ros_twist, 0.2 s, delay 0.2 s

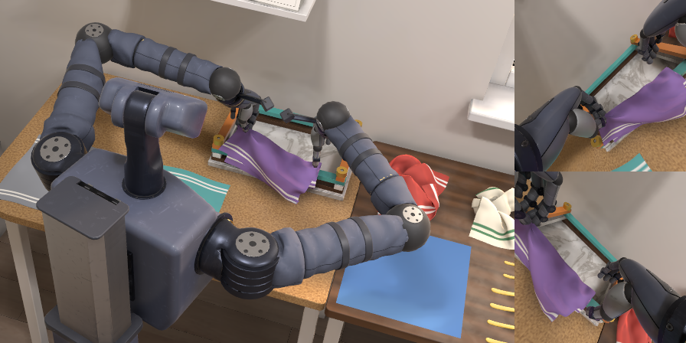R 587 -112 903, 0 0 -100, 90 43 0, 63, tips 15 7 125, 21 84 125, 4 86 125, -12 88 121, -28 89 109. L 536 65 924, -1 0 -100, -100 -7 1, 0, tips 16 -45 122, 19 -59 126, 4 -59 124, -12 -54 122, -28 -55 109. Base. Camera -729 -630 2144, 65 33 -69, 52 -85 8

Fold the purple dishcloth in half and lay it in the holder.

right_twist: {linear: {x: -0.006, y: 0.021, z: -0.042}, angular: {x: 0.00, y: 0.00, z: 0.00}}
right_gripper: {position: 0.065}
right_thumb: {thumb_x: -0.005, thumb_y: -0.089, thumb_z: 0.000}
right_index: {index_x: 0.000, index_y: 0.044, index_z: -0.001}
right_middle: {middle_x: 0.000, middle_y: 0.026, middle_z: -0.002}
right_ring: {ring_x: 0.000, ring_y: 0.000, ring_z: 0.000}
right_little: {little_x: 0.000, little_y: 0.000, little_z: 0.000}
left_twist: {linear: {x: 0.000, y: 0.000, z: 0.000}, angular: {x: 0.00, y: 0.00, z: 0.00}}
left_gripper: {position: 0.000}
left_thumb: {thumb_x: 0.000, thumb_y: 0.000, thumb_z: 0.000}
left_index: {index_x: 0.000, index_y: 0.000, index_z: 0.000}
left_middle: {middle_x: 0.000, middle_y: 0.000, middle_z: 0.000}
left_ring: {ring_x: 0.000, ring_y: 0.000, ring_z: 0.000}
left_little: {little_x: 0.000, little_y: 0.000, little_z: 0.000}
cmd_vel: {linear: {x: 0.000, y: 0.000}, angular: {z: 0.00}}
